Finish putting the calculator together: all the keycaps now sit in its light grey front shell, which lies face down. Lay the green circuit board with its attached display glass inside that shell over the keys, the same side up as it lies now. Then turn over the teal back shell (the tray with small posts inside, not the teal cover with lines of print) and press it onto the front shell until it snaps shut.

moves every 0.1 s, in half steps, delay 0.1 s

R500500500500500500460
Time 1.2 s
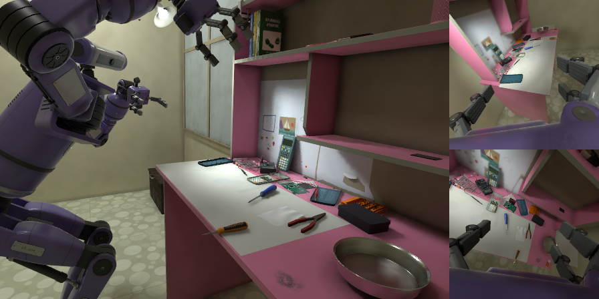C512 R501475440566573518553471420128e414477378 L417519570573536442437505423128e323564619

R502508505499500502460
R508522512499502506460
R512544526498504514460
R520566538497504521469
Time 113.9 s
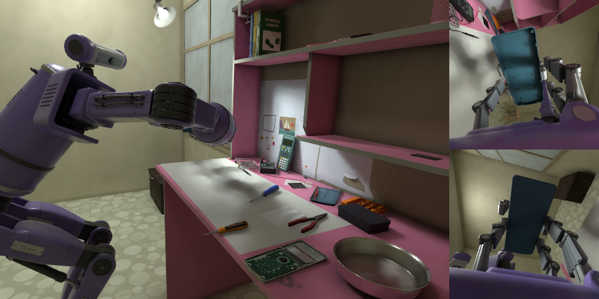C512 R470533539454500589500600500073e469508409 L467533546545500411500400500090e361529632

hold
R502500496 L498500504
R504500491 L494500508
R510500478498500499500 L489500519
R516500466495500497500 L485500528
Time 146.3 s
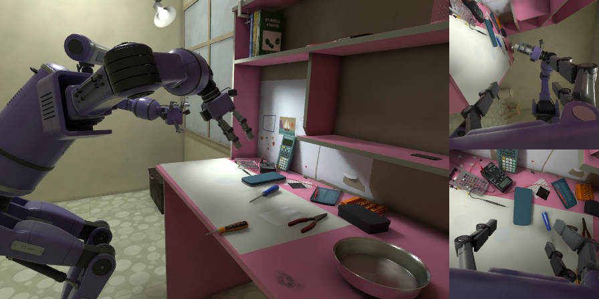C512 R509539481551585513537492407110e451490393 L448531570545500411500400500110e338515633

hold
hold
hold
hold
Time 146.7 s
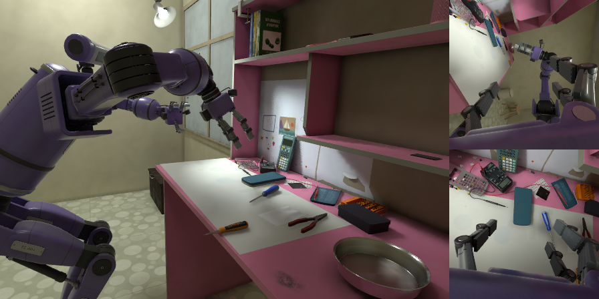C512 R509539481551585513537492407110e451490393 L448531570545500411500400500110e338515633

hold
hold
hold
hold
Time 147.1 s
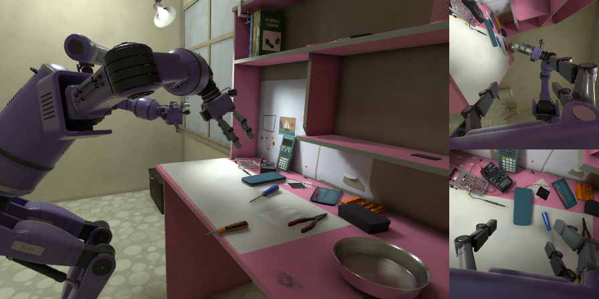C512 R509539481551585513537492407110e451490393 L448531570545500411500400500110e338515633

hold
hold
hold
hold
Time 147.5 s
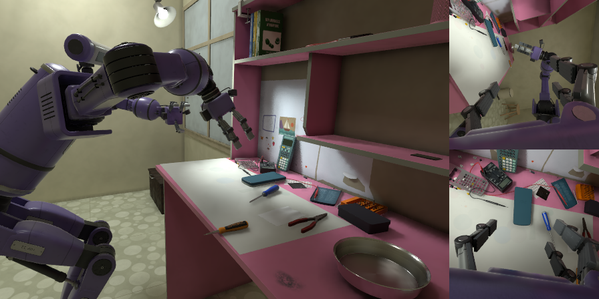C512 R509539481551585513537492407110e451490393 L448531570545500411500400500110e338515633

hold
hold
hold
hold
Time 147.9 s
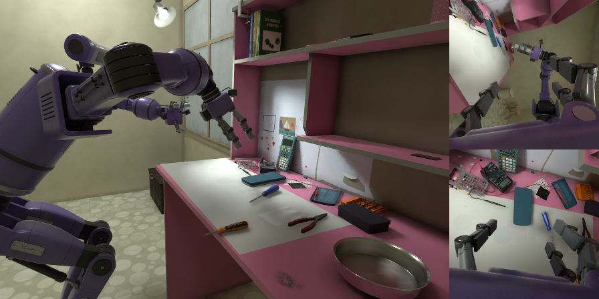C512 R509539481551585513537492407110e451490393 L448531570545500411500400500110e338515633

hold
hold
hold
hold
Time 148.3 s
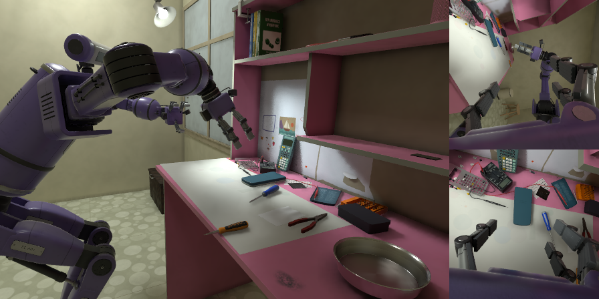C512 R509539481551585513537492407110e451490393 L448531570545500411500400500110e338515633

hold
hold
hold
hold
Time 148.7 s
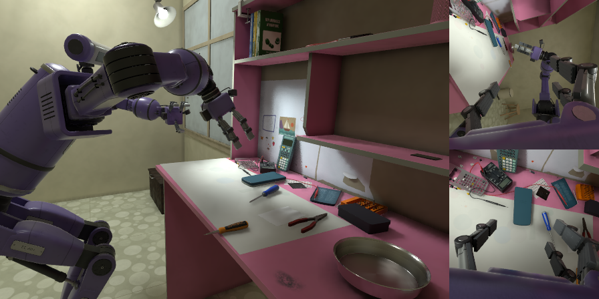C512 R509539481551585513537492407110e451490393 L448531570545500411500400500110e338515633

hold
hold
hold
hold
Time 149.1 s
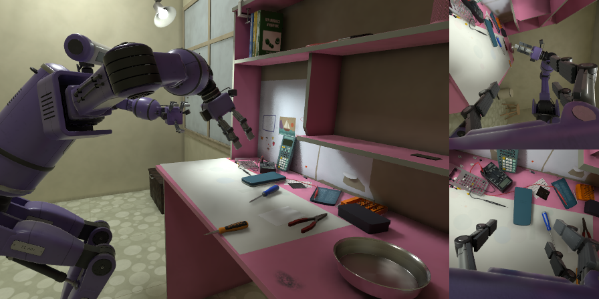C512 R509539481551585513537492407110e451490393 L448531570545500411500400500110e338515633

hold
hold
hold
hold
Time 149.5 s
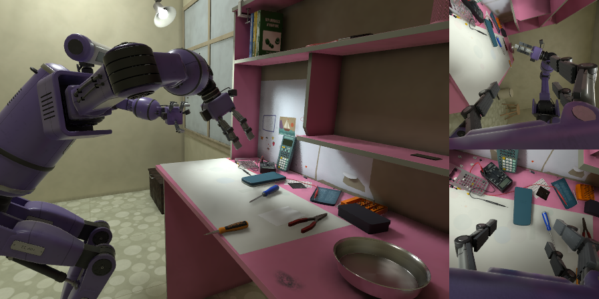C512 R509539481551585513537492407110e451490393 L448531570545500411500400500110e338515633

hold
hold
hold
hold
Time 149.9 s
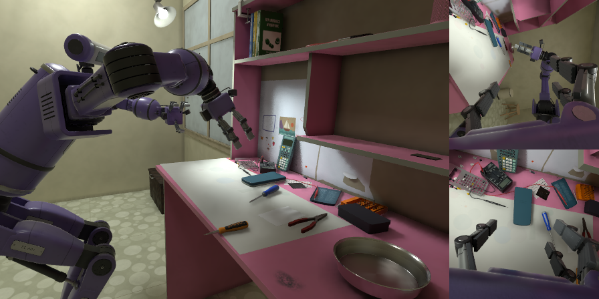C512 R509539481551585513537492407110e451490393 L448531570545500411500400500110e338515633

hold
hold
hold
hold
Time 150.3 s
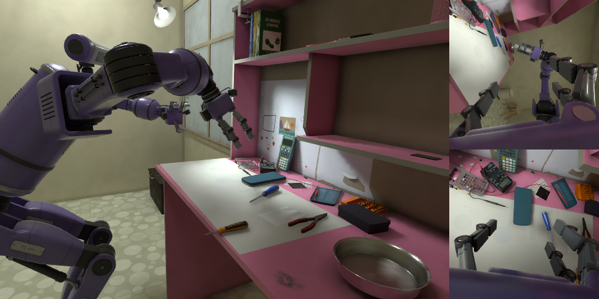C512 R509539481551585513537492407110e451490393 L448531570545500411500400500110e338515633

hold
hold
hold
hold
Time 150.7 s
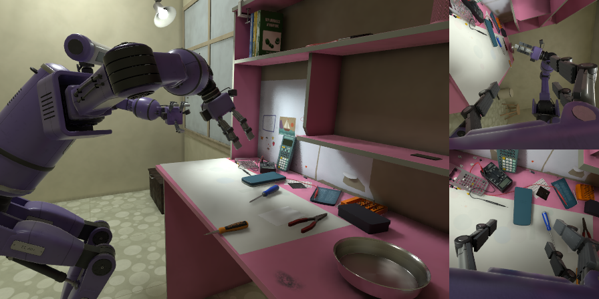C512 R509539481551585513537492407110e451490393 L448531570545500411500400500110e338515633

hold
hold
hold
hold
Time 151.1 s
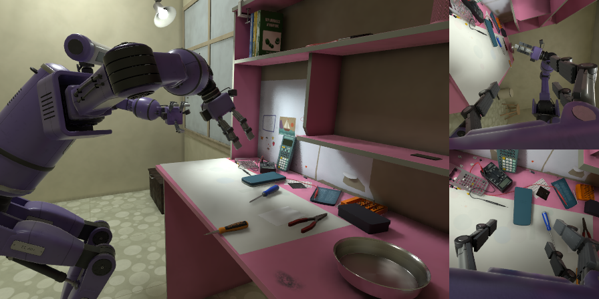C512 R509539481551585513537492407110e451490393 L448531570545500411500400500110e338515633

hold
hold
hold
hold
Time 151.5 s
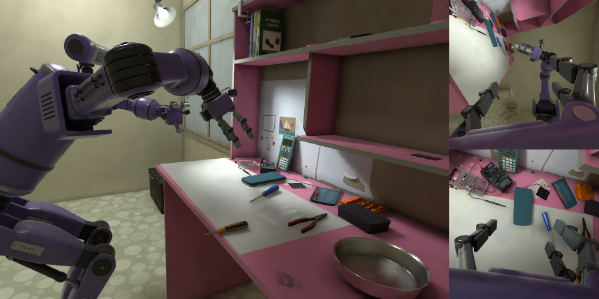C512 R509539481551585513537492407110e451490393 L448531570545500411500400500110e338515633

hold
hold
hold
hold
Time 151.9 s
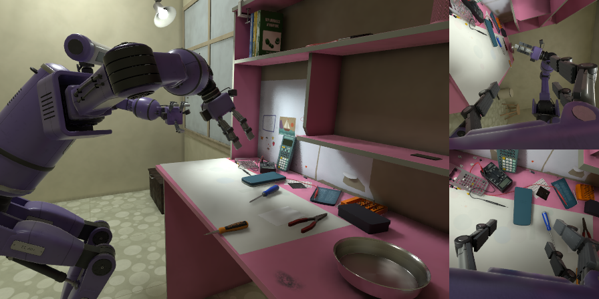C512 R509539481551585513537492407110e451490393 L448531570545500411500400500110e338515633

hold
hold
hold
hold
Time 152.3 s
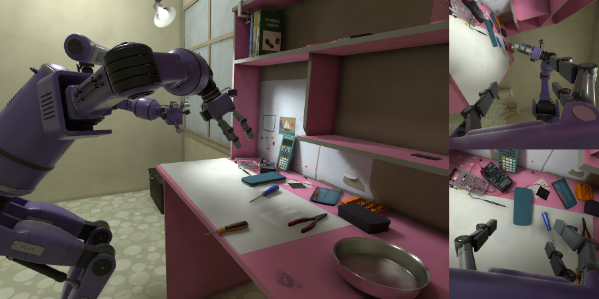C512 R509539481551585513537492407110e451490393 L448531570545500411500400500110e338515633

hold
hold
hold
hold
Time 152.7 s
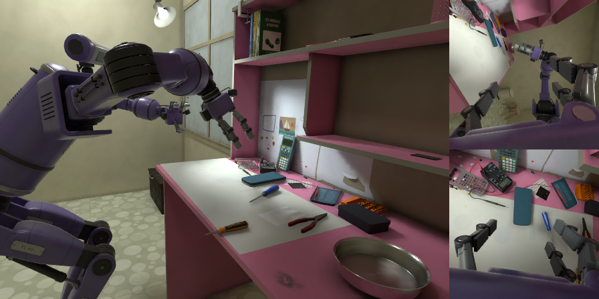C512 R509539481551585513537492407110e451490393 L448531570545500411500400500110e338515633

hold
hold
hold
hold
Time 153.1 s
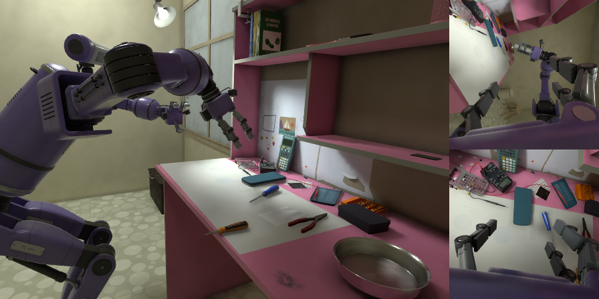C512 R509539481551585513537492407110e451490393 L448531570545500411500400500110e338515633

hold
hold
hold
hold
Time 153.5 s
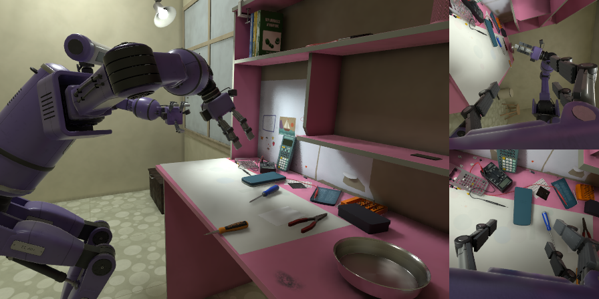C512 R509539481551585513537492407110e451490393 L448531570545500411500400500110e338515633

hold
hold
hold
hold
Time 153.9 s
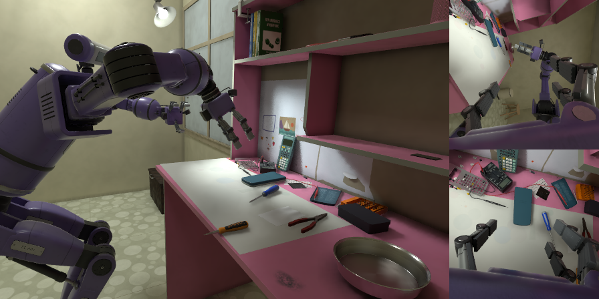C512 R509539481551585513537492407110e451490393 L448531570545500411500400500110e338515633

hold
hold
hold
hold
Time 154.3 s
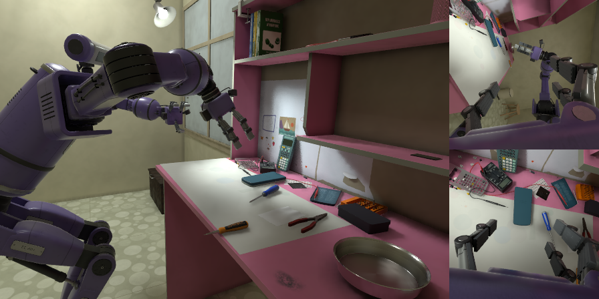C512 R509539481551585513537492407110e451490393 L448531570545500411500400500110e338515633

hold
hold
hold
hold
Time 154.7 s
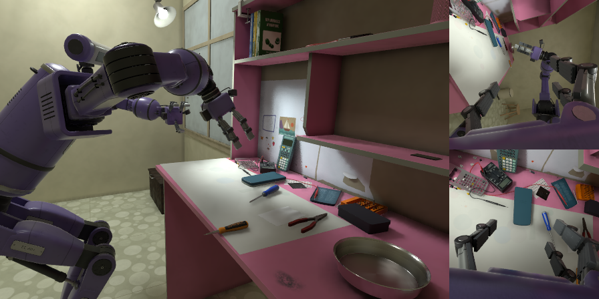C512 R509539481551585513537492407110e451490393 L448531570545500411500400500110e338515633

hold
hold
hold
hold
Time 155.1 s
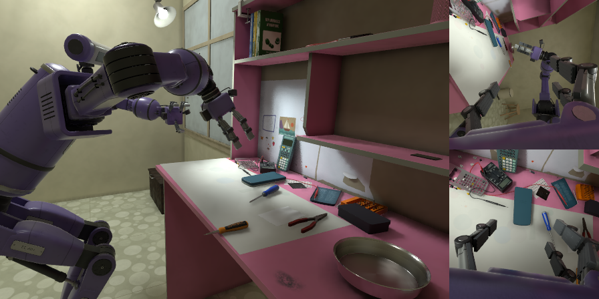C512 R509539481551585513537492407110e451490393 L448531570545500411500400500110e338515633

hold
hold
hold
hold
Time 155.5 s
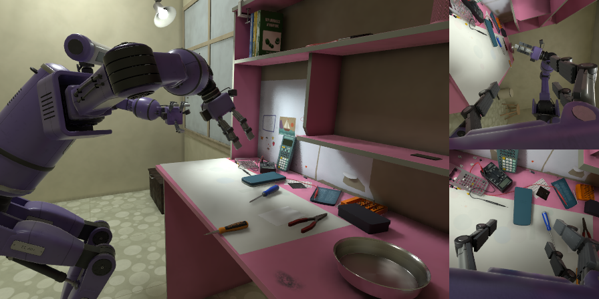C512 R509539481551585513537492407110e451490393 L448531570545500411500400500110e338515633

hold
hold
hold
hold
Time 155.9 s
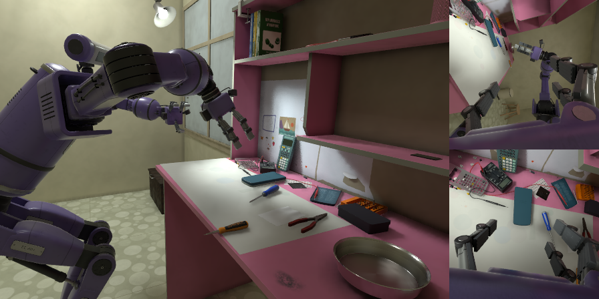C512 R509539481551585513537492407110e451490393 L448531570545500411500400500110e338515633

hold
hold
hold
hold
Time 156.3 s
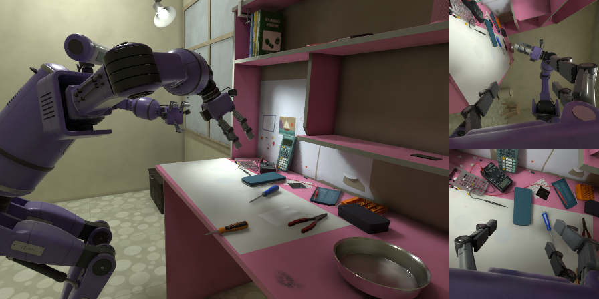C512 R509539481551585513537492407110e451490393 L448531570545500411500400500110e338515633

hold
hold
hold
hold
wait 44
done
